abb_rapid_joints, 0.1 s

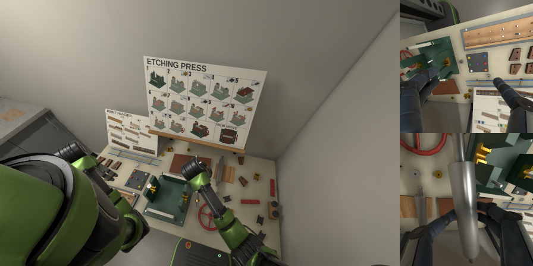R joints -51 10 98 -32 -109 -63, 427 123 1060, 18 30 -94, -34 91 22, 31, tips 0 -24 144, 12 24 146, -12 24 146. L joints 61 4 124 0 -100 -163, 296 546 1155, 8 -24 -97, 28 94 -21, 99, tips 0 59 145, 12 -57 147, -12 -57 147. Torso joints 833. Base. Camera 109 23 1835, 62 17 -77, 26 -97 0
T_ROB_R: MoveAbsJ [-50.6,10.1,98.4,-32.3,-108.5,-62.9], vmax, fine, tool0;
T_ROB_R: g_MoveTo 30.6;
T_ROB_R: Set_thumb [0.0,-24.0,144.5];
T_ROB_R: Set_index [11.5,23.7,146.2];
T_ROB_R: Set_middle [-11.5,23.6,146.5];
T_ROB_L: MoveAbsJ [60.6,4.2,124.3,0.3,-99.6,-163.3], vmax, fine, tool0;
T_ROB_L: g_MoveTo 99.3;
T_ROB_L: Set_thumb [0.0,58.9,145.4];
T_ROB_L: Set_index [11.5,-57.5,146.6];
T_ROB_L: Set_middle [-11.5,-57.5,146.6];
Set_torso [833.3];
Set_base [0.0,0.0,0.0];

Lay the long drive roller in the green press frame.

T_ROB_R: MoveAbsJ [-56.5,14.1,98.0,-37.7,-107.0,-83.2], vmax, fine, tool0;
T_ROB_R: g_MoveTo 15.8;
T_ROB_R: Set_thumb [0.0,8.7,128.9];
T_ROB_R: Set_index [11.5,-1.8,135.9];
T_ROB_R: Set_middle [-11.5,-3.2,135.5];
T_ROB_L: MoveAbsJ [60.7,4.1,124.3,0.4,-99.5,-163.4], vmax, fine, tool0;
T_ROB_L: g_MoveTo 99.5;
T_ROB_L: Set_thumb [0.0,59.1,145.3];
T_ROB_L: Set_index [11.5,-57.7,146.1];
T_ROB_L: Set_middle [-11.5,-57.7,146.1];
Set_base [0.0,0.1,0.0];
